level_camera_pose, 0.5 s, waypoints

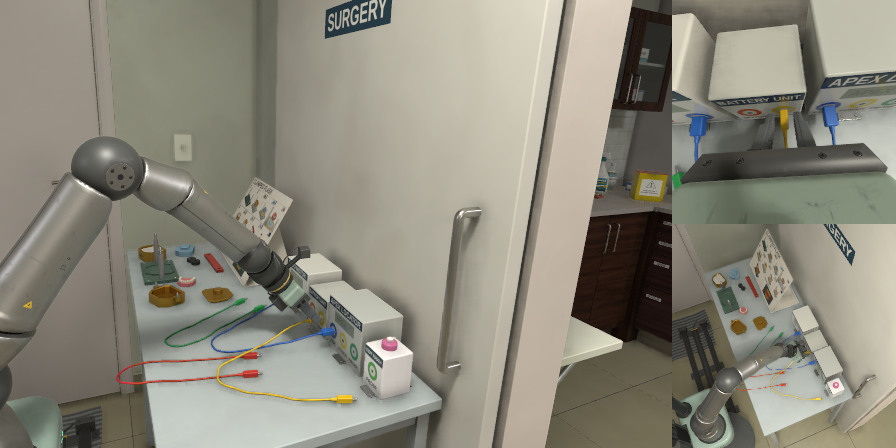R -31 492 1006, 59 75 29, 44 0 -90, 27. Camera 549, 1 25 97, 100 -5 0
R492623502559575529544500410027

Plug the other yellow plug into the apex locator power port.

R491619499560575528542500409027
